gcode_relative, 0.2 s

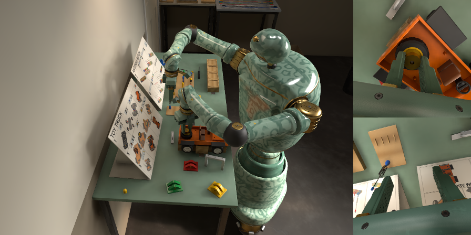R 484 -261 175, 1 0 -100, 40 91 0, 64. L 488 -41 112, 0 0 -100, -100 -10 0, 23. Base. Camera 859 813 1017, -26 -70 -66, -94 35 0

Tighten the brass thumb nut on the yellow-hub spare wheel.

T2 G91 G1 X0.1 Y0.3 Z-0.1 A0.0 B0.0 C0.0 S0.1
